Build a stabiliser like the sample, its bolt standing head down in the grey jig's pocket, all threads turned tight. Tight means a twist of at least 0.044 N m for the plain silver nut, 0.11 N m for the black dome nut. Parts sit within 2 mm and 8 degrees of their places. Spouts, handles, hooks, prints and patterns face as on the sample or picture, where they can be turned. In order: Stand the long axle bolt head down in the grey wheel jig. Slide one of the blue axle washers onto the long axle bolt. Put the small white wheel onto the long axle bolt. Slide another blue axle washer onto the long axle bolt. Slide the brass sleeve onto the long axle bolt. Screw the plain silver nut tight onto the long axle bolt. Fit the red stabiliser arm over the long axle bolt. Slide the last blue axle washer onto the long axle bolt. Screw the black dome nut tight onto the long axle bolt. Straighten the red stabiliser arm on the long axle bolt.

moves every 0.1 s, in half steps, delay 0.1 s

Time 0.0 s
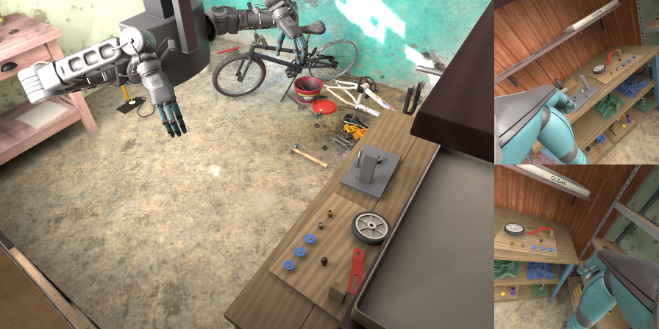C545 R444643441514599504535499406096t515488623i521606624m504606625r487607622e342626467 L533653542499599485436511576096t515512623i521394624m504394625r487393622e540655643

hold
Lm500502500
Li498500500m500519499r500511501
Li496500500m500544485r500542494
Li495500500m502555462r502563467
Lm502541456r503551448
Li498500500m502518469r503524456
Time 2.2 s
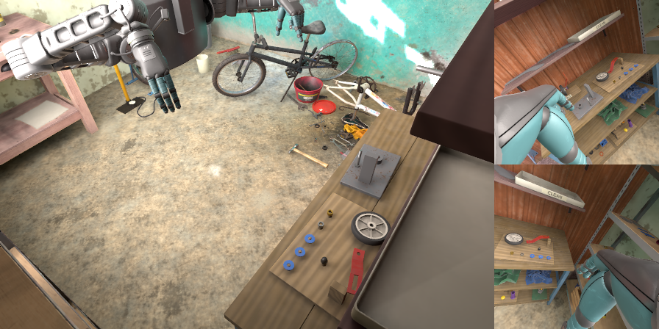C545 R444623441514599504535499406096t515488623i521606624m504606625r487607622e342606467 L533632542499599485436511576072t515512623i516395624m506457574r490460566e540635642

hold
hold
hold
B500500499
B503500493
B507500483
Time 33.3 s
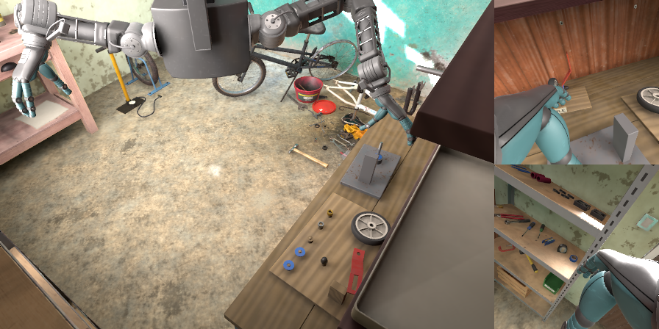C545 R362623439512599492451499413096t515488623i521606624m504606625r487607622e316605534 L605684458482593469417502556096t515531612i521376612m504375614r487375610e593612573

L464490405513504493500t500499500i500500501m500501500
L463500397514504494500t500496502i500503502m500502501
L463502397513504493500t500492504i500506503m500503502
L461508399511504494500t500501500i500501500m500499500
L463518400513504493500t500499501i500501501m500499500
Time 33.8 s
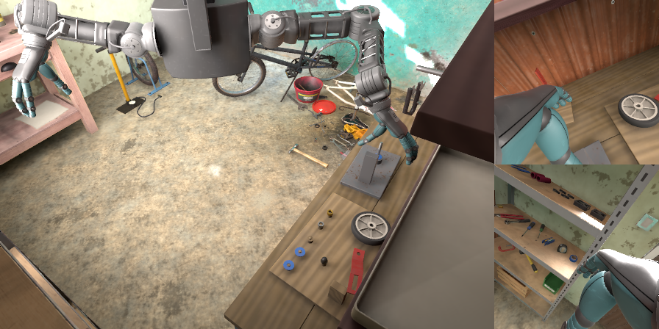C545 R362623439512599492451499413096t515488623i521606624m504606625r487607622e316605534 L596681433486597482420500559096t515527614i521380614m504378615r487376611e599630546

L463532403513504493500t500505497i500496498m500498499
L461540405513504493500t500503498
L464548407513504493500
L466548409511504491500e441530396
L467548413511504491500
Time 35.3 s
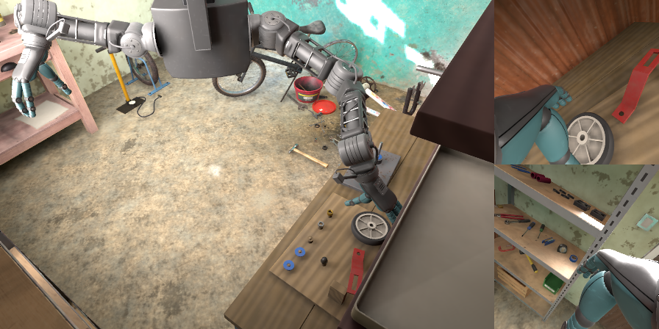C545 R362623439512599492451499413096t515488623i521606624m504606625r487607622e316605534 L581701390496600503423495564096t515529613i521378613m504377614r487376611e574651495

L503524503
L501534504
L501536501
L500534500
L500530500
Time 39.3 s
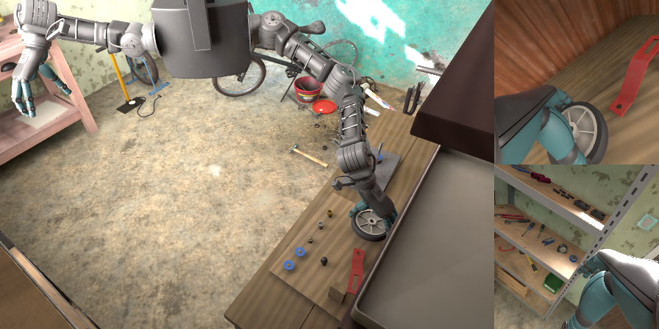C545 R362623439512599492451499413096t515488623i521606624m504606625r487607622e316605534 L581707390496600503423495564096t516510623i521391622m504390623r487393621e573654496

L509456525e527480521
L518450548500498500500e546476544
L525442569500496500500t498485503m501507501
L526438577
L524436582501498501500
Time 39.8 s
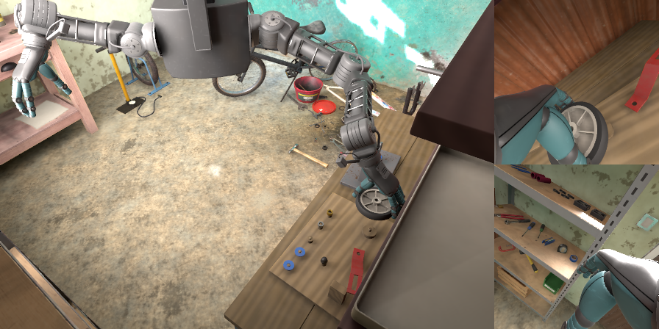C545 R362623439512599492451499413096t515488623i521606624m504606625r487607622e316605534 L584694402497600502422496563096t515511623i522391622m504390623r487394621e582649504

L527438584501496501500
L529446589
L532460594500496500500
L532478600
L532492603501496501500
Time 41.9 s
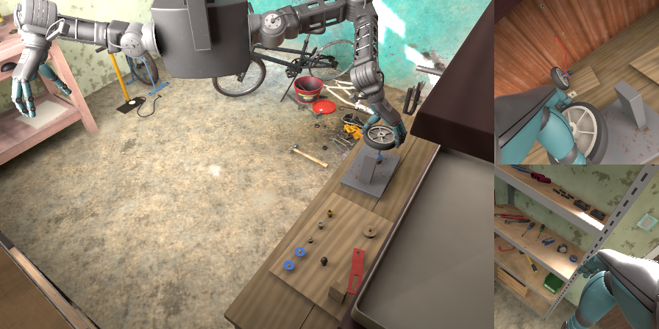C545 R362623439512599492451499413096t515488623i521606624m504606625r487607622e316605534 L605691466496600503417495556096t515511623i521391622m504391623r487394622e596617566

L508508500
L506506500
L503506500
L500508500
hold
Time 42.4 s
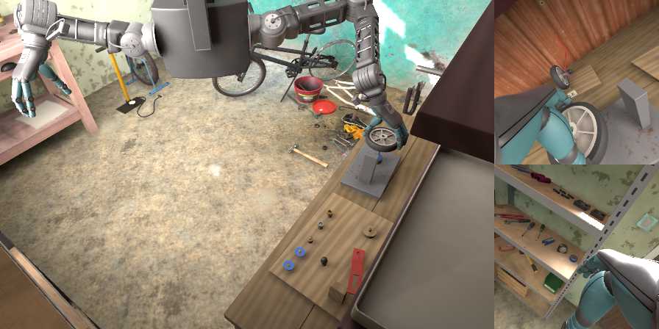C545 R362623439512599492451499413096t515488623i521606624m504606625r487607622e316605534 L606693466496600503417495556096t515511623i521391622m504391623r487394622e596617565

hold
hold
L501514499t500485503i500506502m500507502r501505501
L501530499
L500546500
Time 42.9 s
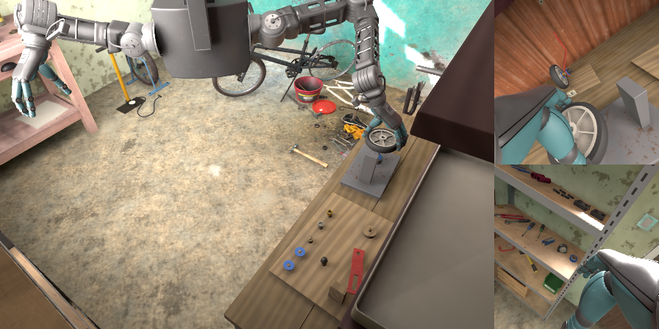C545 R362623439512599492451499413096t515488623i521606624m504606625r487607622e316605534 L607695466496600503417495556096t515511623i521391622m504391623r487394622e596617565

L500550500
L500546500
L500536500
L500524500
L500516500
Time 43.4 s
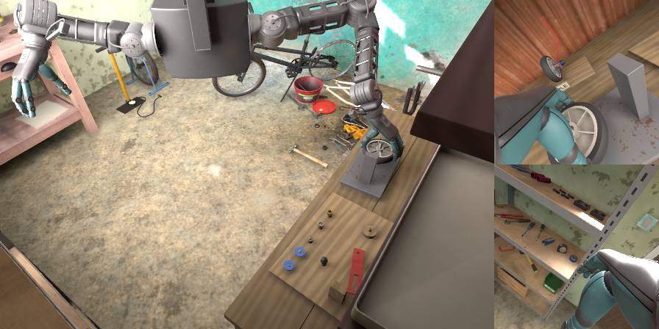C545 R362623439512599492451499413096t515488623i521606624m504606625r487607622e316605534 L606707466496600503417495556096t515511623i521391622m504391624r487394622e597620561

L500508500
hold
hold
L500500500t499489503i499504502m500505501r501503501
Lt500496501i500501500m500502500r500501500
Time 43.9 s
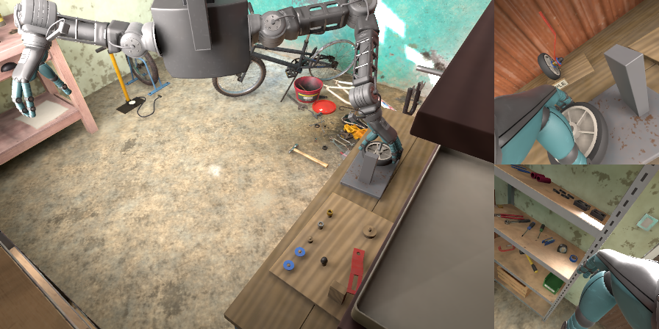C545 R362623439512599492451499413096t515488623i521606624m504606625r487607622e316605534 L606709466496600503417495556096t515511623i521391622m504391624r487394622e598621560

Lt500501500i500499499m500499499r500499500
Lt500502499i500497498m500497498r500497499
Lt500504499i500495497m500495497r500495498
Lt500513493i500483487m500484488r500485490
Lt499517489i500486490m500487491r500488492
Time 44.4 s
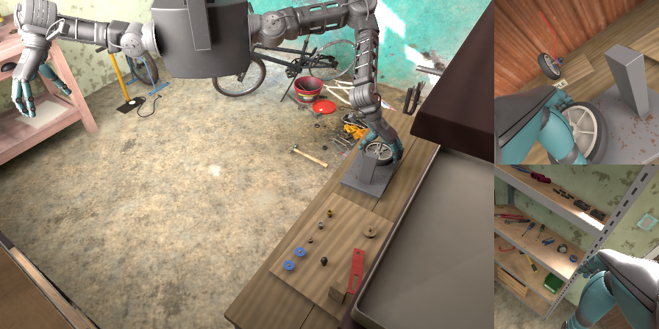C545 R362623439512599492451499413096t515488623i521606624m504606625r487607622e316605534 L607709466496600503417495556096t515516622i521386619m504386621r487390620e598621560

Lt500512492i500493495m500493495
Lt498505496i500501502r500495496
Lt500501499
L500498500
L500486500
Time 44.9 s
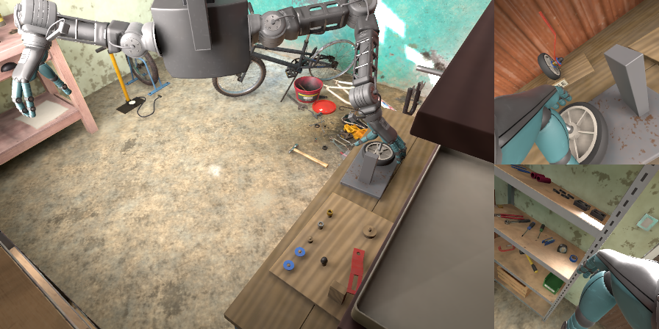C545 R362623439512599492451499413096t515488623i521606624m504606625r487607622e316605534 L606709466496600503417495556096t515530613i521377613m504376614r487377610e598621560

L500472500
L500452500
L501438499
L496432493
L488436486
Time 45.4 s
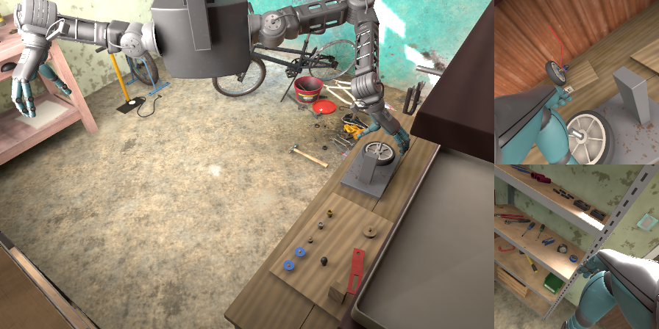C545 R362623439512599492451499413096t515488623i521606624m504606625r487607622e316605534 L606698465496600503417495556096t515530613i521377613m504377614r487376610e597618563

L484452482
L486472483
L490488490
hold
L499500499
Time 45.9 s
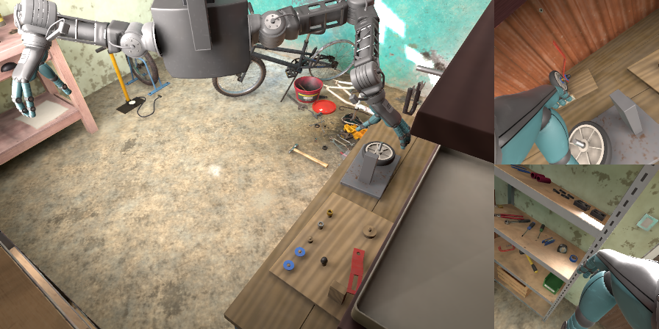C545 R362623439512599492451499413096t515488623i521606624m504606625r487607622e316605534 L603689462496600503417495556096t515530613i521377613m504377614r487376610e597618563

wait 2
Lt500498502i499502502m500507502r500502501
Lt501493505i497507506m500538503r500519506
Lt502488508i495513509m501568484r501564497
Lt500485508i495515508m502566465r502576471
Lt501489505m502540460r503557454
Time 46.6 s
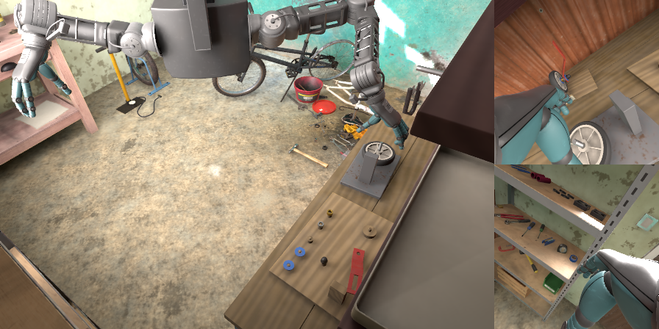C545 R362623439512599492451499413096t515488623i521606624m504606625r487607622e316605534 L603689462496600503417495556096t516524618i518383619m504417616r487403616e597618563

Lt499493502
hold
Lm500501496r500501493
Lr500500495
L500498500t500492502i500505502
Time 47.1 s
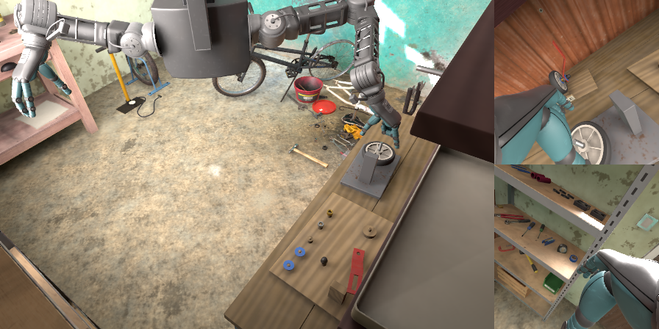C545 R362623439512599492451499413096t515488623i521606624m504606625r487607622e316605534 L603689462496600503417495556072t515512623i515394624m506456575r490460570e597618563

L497486497t500484500i500512502
L491472492497502500500t500483496
L474464472493502502500t500486492i500512497
L452464451492502503500t501487484i500510491
L435476432492502506500t501488487i500513484
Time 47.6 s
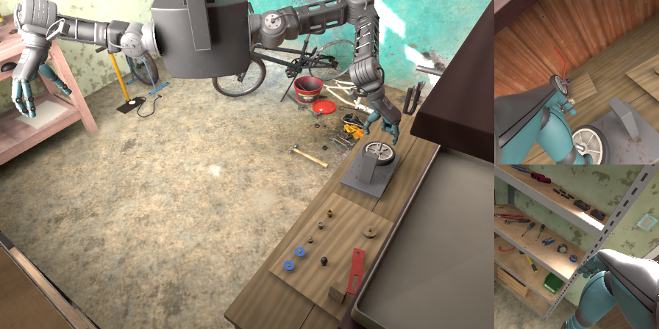C545 R362623439512599492451499413096t515488623i521606624m504606625r487607622e316605534 L601684459496600500418496557046t515493620i515408625m506457574r490459566e597619562

L428490422490502504500t500494491i501511485
L425500422490504504500t500497497i501508491
L423504421490504504500t500498499i500503497
L423510421490502504500t500497499i500500499
L425516422490502504500t500495499i500502499m500500498r500500498
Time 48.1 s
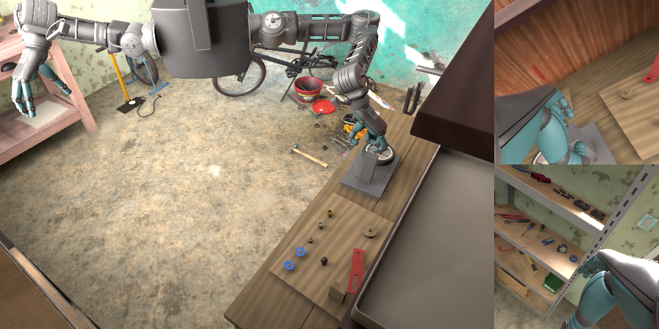C545 R362623439512599492451499413096t515488623i521606624m504606625r487607622e316605534 L582681439491599492420498559027t516482607i516424608m506457574r490459566e598632543

L426526424490502504500t500501500i500501500m501500500r500500499e477546417
L428534425490502504500t500499500i500504500m500500499r500500498
L428538425490502504500t500502500i500500501m500500501r500500501
L429542426490502504500t500501500
L429542426490502504500m500500501
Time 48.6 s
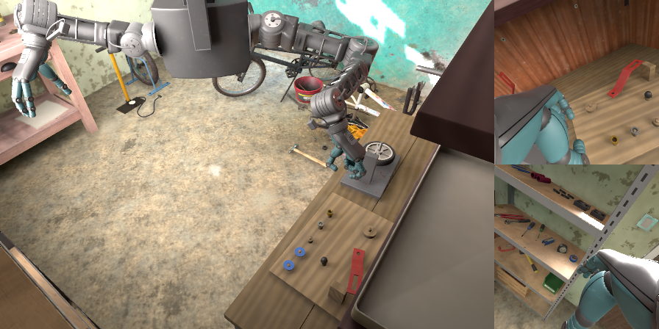C545 R362623439512599492451499413096t515488623i521606624m504606625r487607622e316605534 L562688418487598484421499561023t516479606i517427607m506457573r490459565e592645521

L429542426490502504500
L429540426490502504500
L429540426489502506500
L429540426489502506500e442528442
L431540428490502504500e438524443
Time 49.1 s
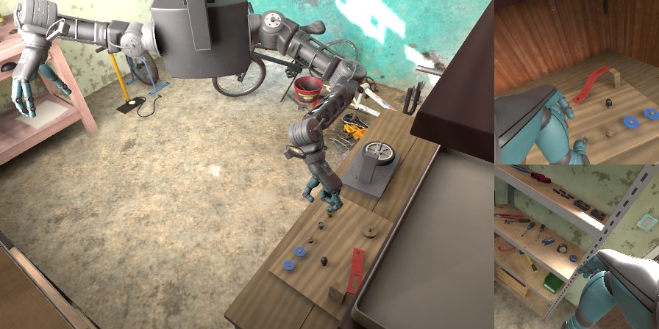C545 R362623439512599492451499413096t515488623i521606624m504606625r487607622e316605534 L543699398482595476422501562025t516481606i516426608m506457574r490459566e578657504

L434538428490502504500e435524446
L436538433490502504500e435522452
L454530453492502503500
L474522472
L491514489
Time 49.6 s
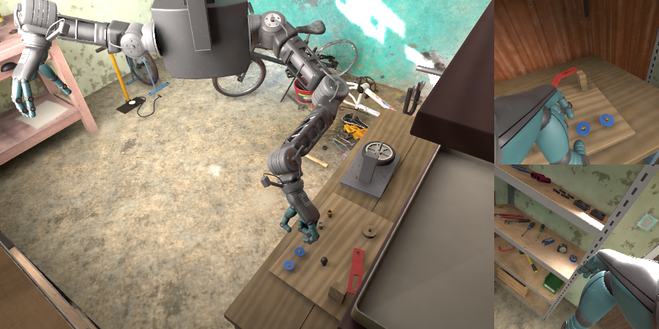C545 R362623439512599492451499413096t515488623i521606624m504606625r487607622e316605534 L526709380478593469423503564025t516481606i516426608m506457574r490459566e562662490

L496506496499500501500
hold
hold
L508506494
L517516488
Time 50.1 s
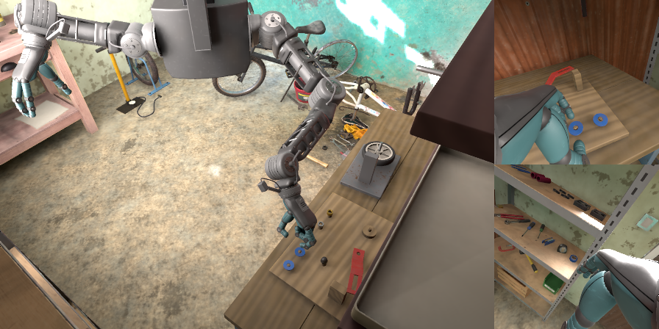C545 R362623439512599492451499413096t515488623i521606624m504606625r487607622e316605534 L525711378477592468423503564025t516481606i516426608m506457574r490459566e560663489

L521526484
L522532483
L515530487
L506522494
L500512500
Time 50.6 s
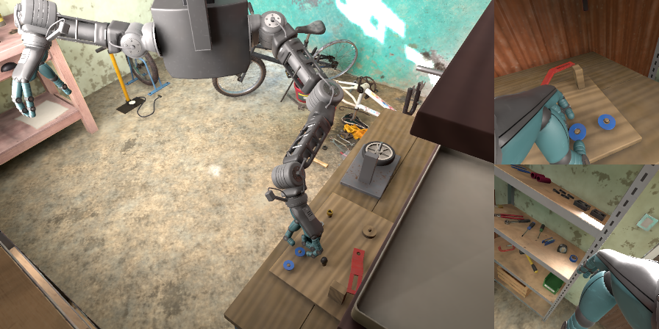C545 R362623439512599492451499413096t515488623i521606624m504606625r487607622e316605534 L529718375477592469423503564025t516481606i516426608m506457574r490459566e558665489

hold
hold
hold
Lt501496500i501505500
hold
Li501505500
